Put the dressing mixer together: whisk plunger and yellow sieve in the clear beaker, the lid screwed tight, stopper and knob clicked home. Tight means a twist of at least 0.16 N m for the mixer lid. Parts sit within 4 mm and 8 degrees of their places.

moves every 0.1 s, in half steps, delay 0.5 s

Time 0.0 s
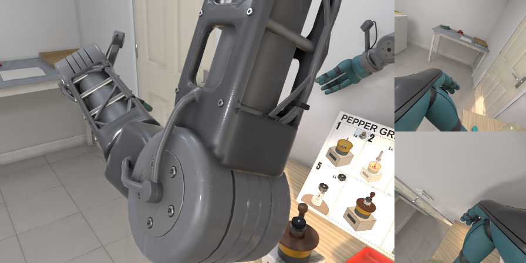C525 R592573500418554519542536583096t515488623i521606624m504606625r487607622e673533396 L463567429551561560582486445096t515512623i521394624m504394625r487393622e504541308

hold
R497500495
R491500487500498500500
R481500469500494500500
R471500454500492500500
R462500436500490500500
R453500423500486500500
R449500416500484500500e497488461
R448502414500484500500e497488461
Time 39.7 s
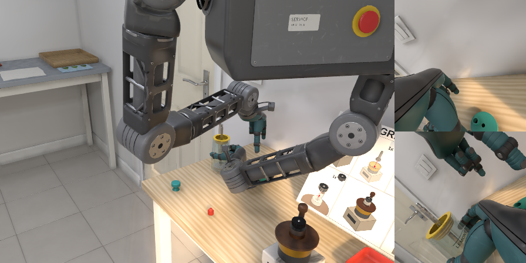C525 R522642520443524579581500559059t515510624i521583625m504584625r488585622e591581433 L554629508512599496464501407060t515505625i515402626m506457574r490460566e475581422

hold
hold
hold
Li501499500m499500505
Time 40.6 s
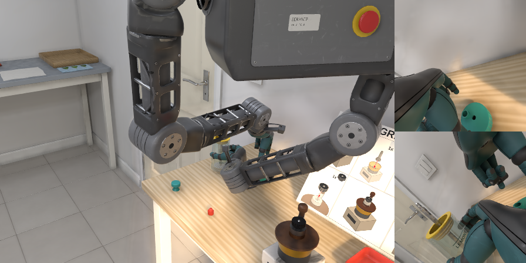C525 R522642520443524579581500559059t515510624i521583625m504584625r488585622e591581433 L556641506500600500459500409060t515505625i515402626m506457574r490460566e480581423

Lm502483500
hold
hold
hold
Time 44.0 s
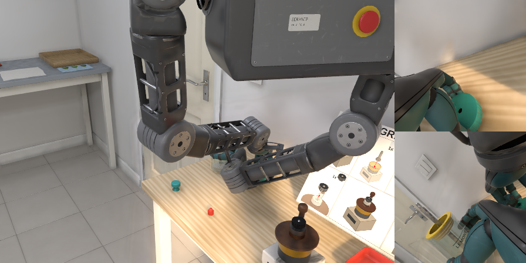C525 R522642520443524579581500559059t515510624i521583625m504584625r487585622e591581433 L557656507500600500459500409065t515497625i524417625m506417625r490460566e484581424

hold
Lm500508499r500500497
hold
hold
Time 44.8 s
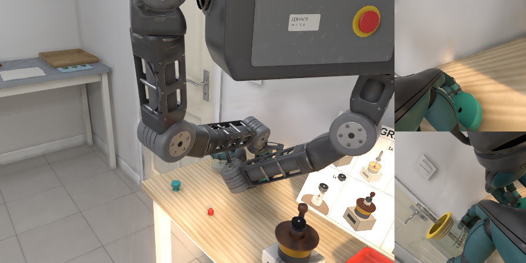C525 R522642520443524579581500559059t515510624i521583625m504584625r487585622e591581433 L557656507500600500459500409062t515495625i524417626m506417625r490459560e484581424

L496446500500482500500e500502487
L492428502500472500500
L485412506500460500500
L481404508498450501500
L472402510498446501500e536502483
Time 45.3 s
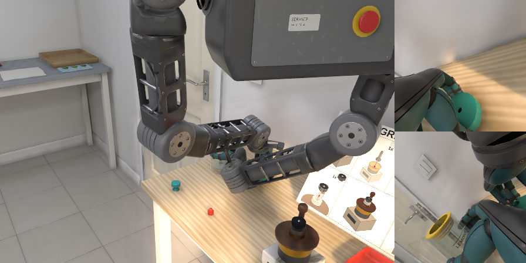C525 R522642520443524579581500559059t515510624i521583625m504584625r487585622e591581433 L557654507500600500460500408062t515494624i524417625m506417625r490458557e484581424

R500500500 L463404515500444500500e520500508
L451410519501442502500e502496530
L444414523499442503500e498494544
L437424526498444501500e490492550
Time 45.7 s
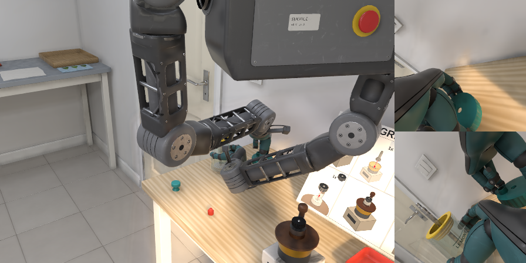C525 R522642520443524579581500559059t515510624i521583625m504584625r487585622e591581433 L555640508500600500478500402062t515494624i524417625m506417625r490458556e486582419

L429438528498446501500e493492547
L424456531499446503500e488490545
L426472530498448501500e489490540
L434492526500456500500e496492527
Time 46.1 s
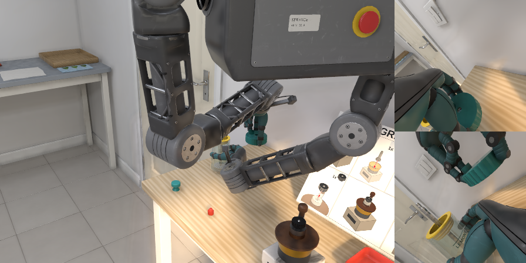C525 R522642520443524579581500559059t515510624i521583625m504584625r487585622e592581433 L548620511501600500518500402062t515494624i524417625m506417625r490458556e490582419

L448510521500464500500e503496514
L465522514501472502500e494496514
L478524509501482502500e485494519
L488518504498492501500e486496512
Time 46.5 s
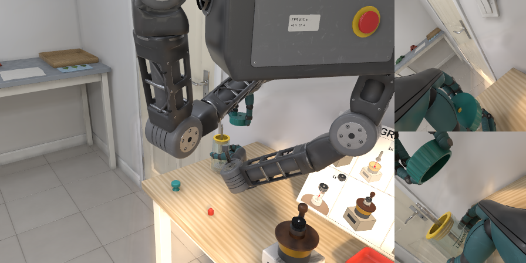C525 R522642520443524579581500559059t515510624i521583625m504584625r487585622e592582433 L534607516500600500554500416062t515494624i524417625m506417625r490458556e488580428

L496512502
L501504502500500500500
hold
hold
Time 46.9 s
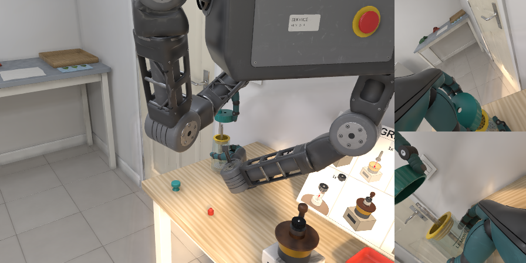C525 R522642520443524579581500559059t515510624i521583625m504584625r487585622e591581433 L523608521500600500575500434062t515494624i524417625m506417625r490458556e487579433

L500508500
L500516500501500502500
L500524500
L503526501501500502500
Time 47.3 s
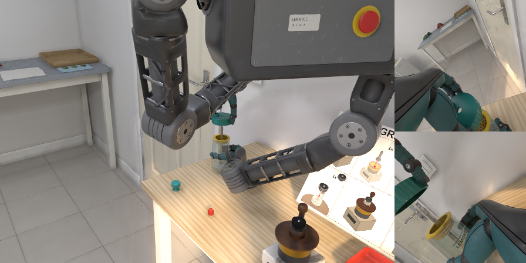C525 R522642520443524579581500559059t515510624i521583625m504584625r487585622e591581433 L521611521500600500577500437062t515494624i524417625m506417625r490458556e485579434

L501526502
Rt499518498m500495500r501497499 L500526500
L500530500
L500536500
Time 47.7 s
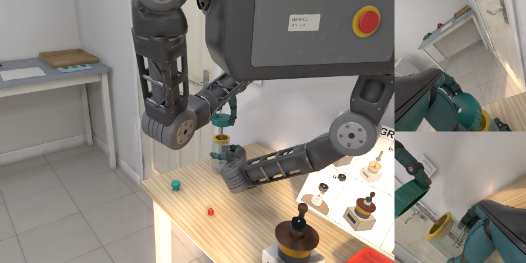C525 R522642520443524579581500559059t515510624i521583625m504584625r487585622e591581433 L521612521499600500577500437062t515494624i524417625m506417625r490458556e485579434

L500536500
L500534500
L500526500
L500518500
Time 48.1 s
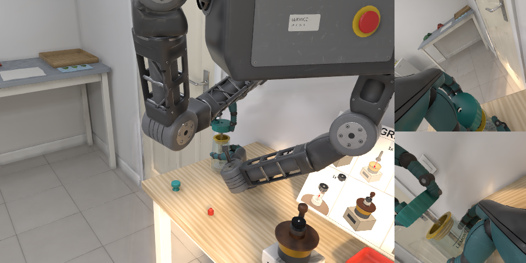C525 R522642520443524579581500559059t515510624i521583625m504584625r487584622e591581433 L521618522499600500577501437062t515494624i524417625m506417625r490458556e486579433

L500512500
L500510500
hold
hold
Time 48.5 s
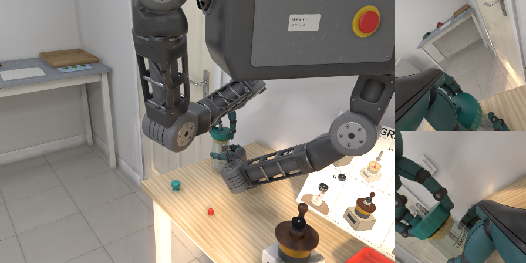C525 R522642520443524579581500559059t515510624i521583625m504584626r488585621e591581433 L521625522498600500577501437062t515494624i524417625m506417625r490458556e486579432

hold
hold
hold
hold
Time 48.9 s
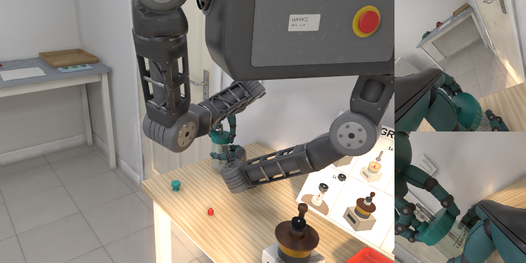C525 R522642520443524579581500559059t515510624i521583625m504584626r488585621e591581433 L521628522499600500577501437062t515494624i524417625m506417625r490458556e486579432

L502500499
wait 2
L502500499500516500500e477500499
L502500499500538500500
L500500500500566500500
L500500500500586500500
L500500500502598499500e390484493
L502500499502602499500
L502500499500602500500
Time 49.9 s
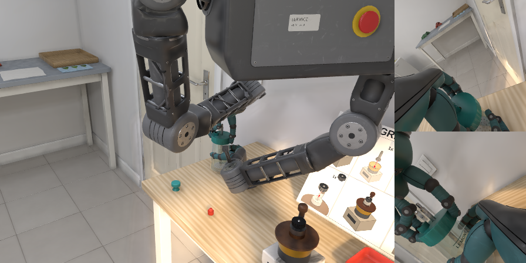C525 R522642520443524579581500559059t515510624i521583625m504584626r488584621e592581433 L521628522499600501575501434062t515494624i523417625m506416625r490458556e485579432

L502500499499602498500e401448534
Rt501518498i500489499m500495499r500497500 L502500499499600498500
L502500499501598497500
L502500499499592498500
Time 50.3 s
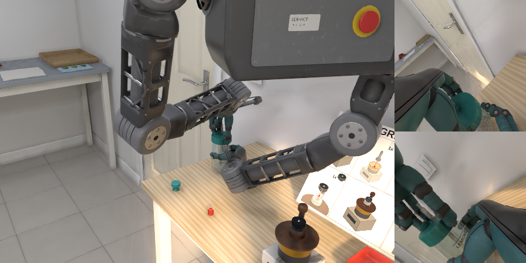C525 R522642520443524579581500559059t515510624i521583625m504584626r488585621e592581433 L522628522499600501528501404062t515494624i523417625m506416625r490458556e467578429

L500500500499584498500
L500500500499580498500
L502500499499580498500
L502500499499578498500
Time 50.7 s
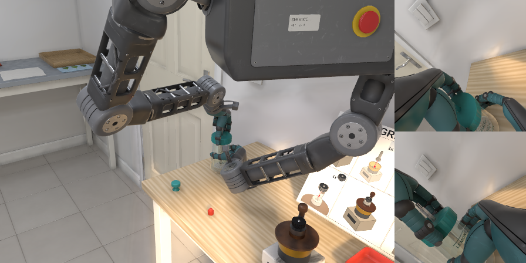C525 R522642520443524579581500559059t515510624i521583625m504584626r488585621e592581433 L522629521499600501466501406062t514494624i523417625m506416625r490458556e447568436

L504500498499568498500
L504500498499554498500
L502500499500532500500
hold
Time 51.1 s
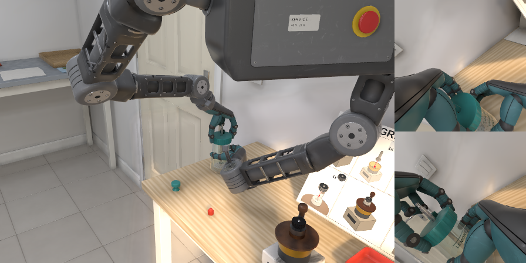C525 R522642520443524579581500559059t515510624i521583625m504584625r487585621e592581433 L522629521500600501413501451062t514494624i523417625m506417625r490458556e439556449

hold
Lt500488500i500506500m501506499r500499499
Lt500495500i500502500m500502500r500499500
Lt500501500i500499500m500499500r500501500
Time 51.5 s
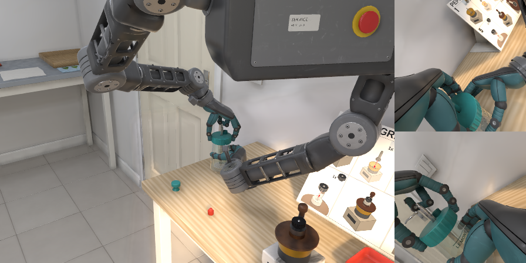C525 R522642520443524579581500559059t515510624i521583625m504584625r487585621e591581433 L522629521501600500400501497062t515495624i523417625m506417625r490458556e444553457

L502500499500496500500t500503500i500497500m500497500r500501501
L501500502500474500500t500504500i500495500m500495500
L500500500500450500500t500509500i500488500m500488500r500501504
L497502499500432500500t501508500r500501505e473514458
L500502500500424500500t500502500r500502506
L501500502499420498500t500497500r500501505
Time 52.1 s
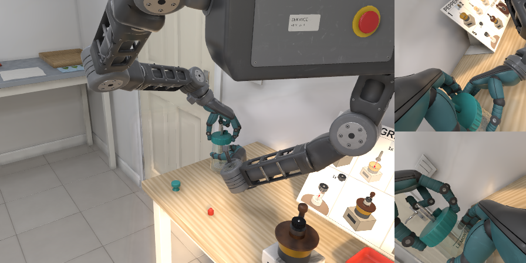C525 R522642520443524579581500559059t515510624i521583625m504584625r487585621e591581433 L522629521501600500400501502064t515496624i524417625m506416626r490457556e445553458

L501498502499420498500r500500504
L501500502500418500500
L499500503500410500500
L496500502502404499500r500500501
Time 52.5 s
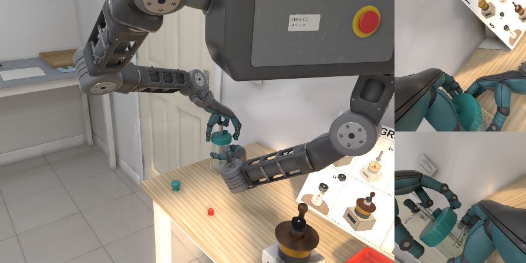C525 R522642520443524579581500559059t515510624i521582625m504584625r487585621e592581433 L522629521500600501404501472084t515505624i524406626m506406626r490459560e441554453

L494500501501400502500
L496502502501400502500
L496502502501400502500
L495502498499402503500
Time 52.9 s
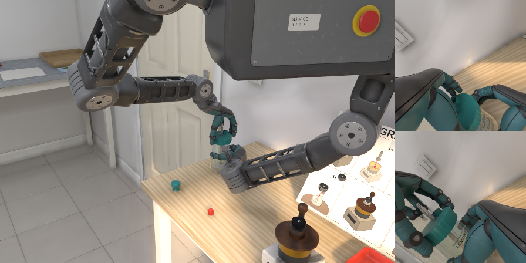C525 R522642520443524579581500559059t515510624i521583625m504584625r487585621e591581433 L522629521500600500434501425083t515502624i524404625m506404626r490459565e442561443

L496500497498402501500e604522504
L498502496498410501500
L499502498499430503500
L500502496497454504500
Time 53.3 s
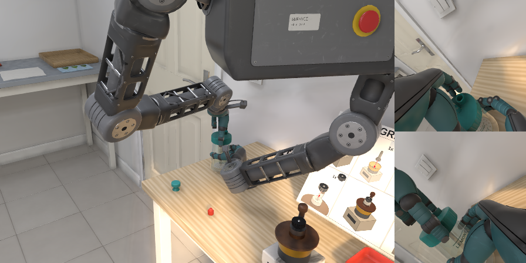C525 R522642520443524579581500559059t515510624i521582625m504584625r487585621e591581433 L522629522500600501488501401083t515502624i524404625m506404626r490459566e457574431

L501502497498476501500
L499500498
hold
hold
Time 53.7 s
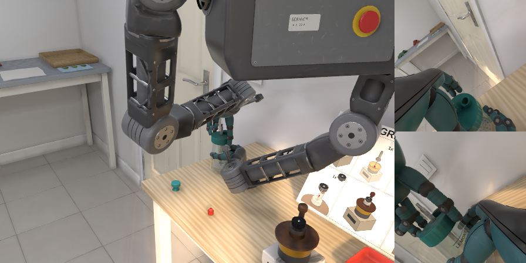C525 R522642520443524579581500559059t515510624i521582625m504584625r487585621e591581433 L521628522500600502560501420083t515502624i524404625m506404626r490459566e477579431

L500502500498502501500t500491500i500508500m500508500
Lt500487500i500512500m500511500
L500500500500504500500t500488500i500512500m500511500
L500500500500506500500t500499500i500498500m500499500
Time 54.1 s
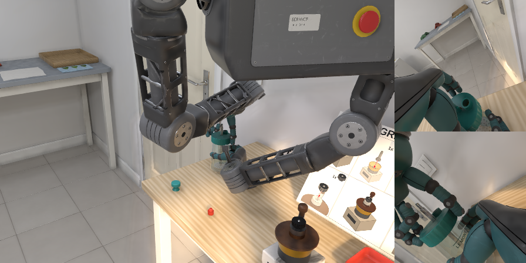C525 R522642520443524579581500559059t515510624i521582625m504584625r487585621e591581433 L521629522499600501576501435083t515502624i524404625m506404626r490459566e485579432

L498500501500508500500t500495500i500498500m500498499r500500499
L499500503500518500500t500489500i500501500m500501499r500500497
L499500503500544500500t500486500i499505500m500504499
L498500501500570500500r500500497e419496488
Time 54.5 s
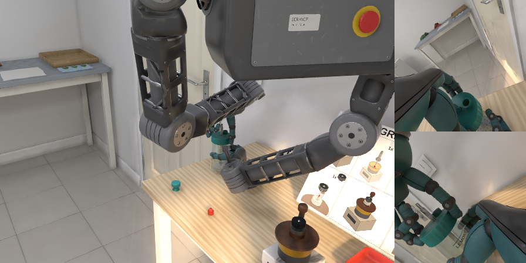C525 R522642520443524579581500559059t515510624i521582625m504584625r487585621e591581433 L521629522499600500576501435070t515496624i524412625m506411626r490459566e484579432

L498500501501590502500t500484499i500508500m500508500r500500497
L499500503503602501500
L501500502502608499500r500500497e385462513
Rt499519498m501495499 L501500502501608497500i499506500m500506499
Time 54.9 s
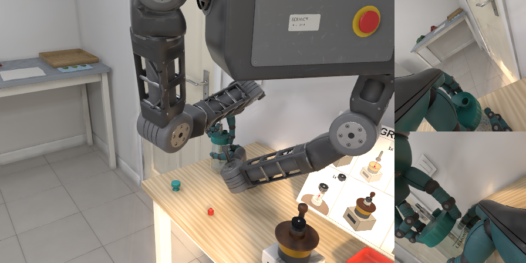C525 R522642521443524579581500559059t515509624i521582625m504584625r487584621e591581433 L521629522499600501571501429065t515493624i524413625m506413625r490459565e482579431

L501500502499606498500r500499497
L503500501499604498500r500499497
L503500501501596497500
L502500499501588497500
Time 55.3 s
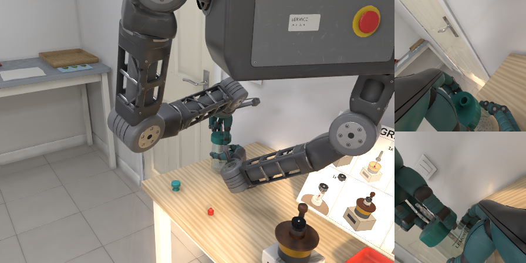C525 R522642521443524579581500559059t516510624i521582625m504584625r487584621e591581433 L521629522499600501520501402062t516492624i524415626m506415625r490459561e464577430

L502500499501582497500r500499499
L503500501499580498500e496450565
L503500501500578500500
L504500500499572498500
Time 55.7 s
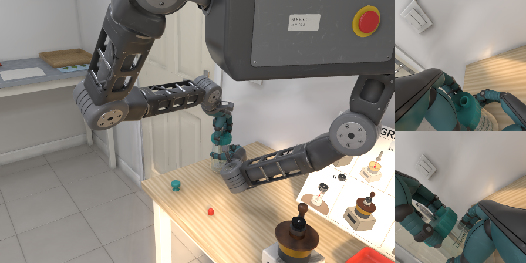C525 R522642521443524579581500559059t515510624i521583625m505584625r488584621e591581433 L522629521499600501448500415062t516493624i523415626m505415625r490459558e445566438

L504500498499562498500
L504500498499542498500
L504500500
hold
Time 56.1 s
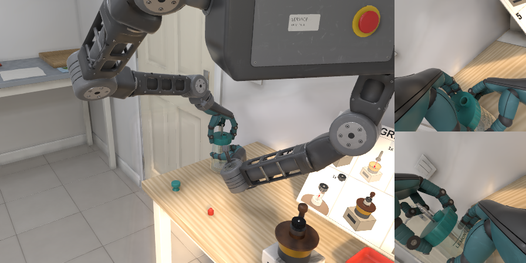C525 R522642521443524579581500559059t515510624i521583625m505584625r487585621e591581433 L521629521501600501412501453062t516493624i523415626m505415625r490458556e439554451

hold
L504500500500502500500t499489500i500504500m501504500
Lt500497500i500501500m500501500
Lt500501500i500499500m500499500
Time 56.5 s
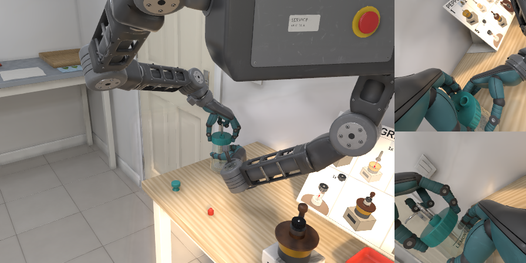C525 R522642521443524579581500559059t515510624i521583625m505584625r487585621e592582433 L521629521501600500400501500062t516493624i524415626m505415625r490457556e444552458

L504500498500496500500t500503500i500496500m500496500
L502500499500474500500t500504500i500494500m500494500
L502500499500450500500t499508500i500491500m500491500r500502505
L500502500500434500500t499508500i500493500m500493500r500503506
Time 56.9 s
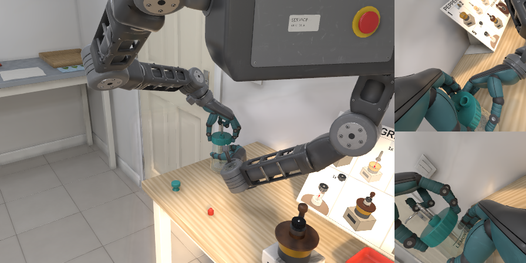C525 R522642521443524579581500559059t515510624i521583625m505584625r487585621e592582433 L521629521501600500400501502063t516493625i524415626m506415625r490457556e445552459

L501500502500426500500t499504500r500502508
L501500502499424498500t500499500e487524455
L502500499501424497500t500498500r500499504
L501500502500422500500
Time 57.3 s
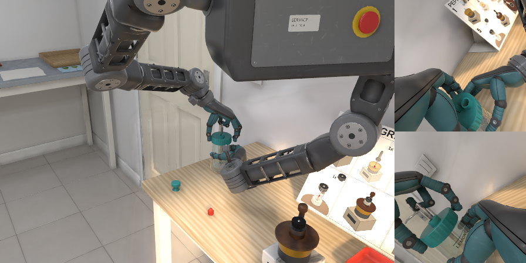C525 R522642520443524578581500559059t515510624i521583625m505584625r487585621e592582433 L522629521501600500400501490073t516498624i524410626m506410625r490458556e444552458

L499500503500416500500r500500501
L498500505500406500500
L496502502501400502500
L496500502501398502500
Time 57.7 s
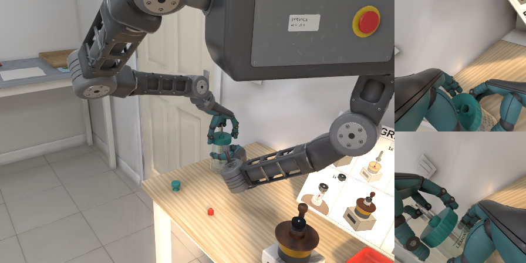C525 R522642520443524578581500559059t515510624i521583625m505584625r487585621e592582433 L522629522501600500418501442083t515503625i524405626m506405625r490460565e439555450

L494500501501398502500e594548473
L495502498498398501500
L495502498498400501500
L498502496498402501500
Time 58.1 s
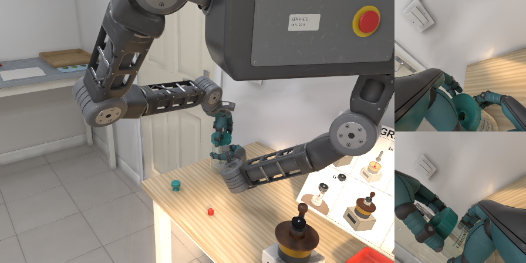C525 R522642520443524579581500559059t515510624i521583625m505584625r487585621e591581433 L522629522501600501467501406083t515502624i524405626m506404625r490460566e446566438

L498502496499420503500e589504519
L500502496497442504500
L497502499497468504500
L500500500498486501500
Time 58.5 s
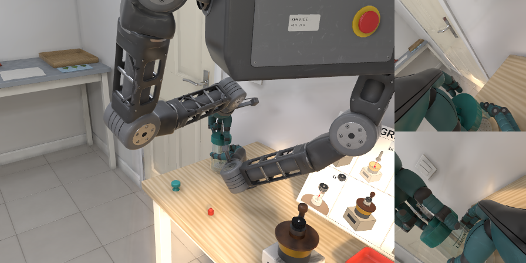C525 R522642520443524579581500559059t515510624i521583625m505584625r487585621e591581433 L521629522500600501529501404083t515503624i524405626m506404625r490460566e465577432

hold
Rt501518498m499495499r500497501
Lt500497500i500502500m501504500
L502502499500502500500t500488500i500510500m501512500
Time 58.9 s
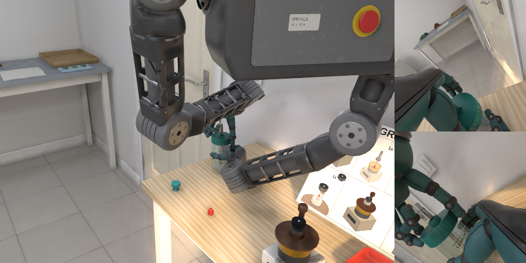C525 R522642520443524579581500559059t515510624i521583625m505584625r487585621e591581433 L521629522499600501578501437083t515503624i524405626m506404625r490460566e482579433

Li500510500m500512500
L499500498500504500500t500493500i500510499m500506500
L498498501500504500500t500504500i500503500m500505500
L498500501500508500500t499501500i500499500m500501500
L498500501500514500500t499493500i500501500m500502500
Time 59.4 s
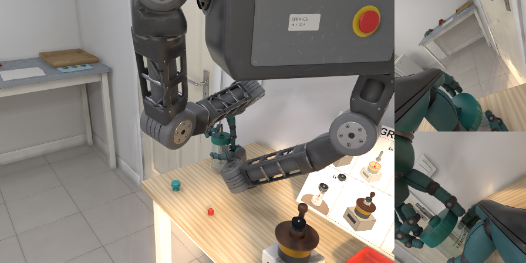C525 R522642520443524579581500559059t515510624i521583625m504584625r487585622e591581433 L521629522499600500580501440081t515502625i524405626m506405625r490460566e484578434

L500500500500540500500t500486500i499505500m500504499r500500497
L501500502500568500500t500483500i499507500m500507499
L499500503500590500500r500500497e400490490
L502500504500602500500t500484499i500507499m500508498r500500497
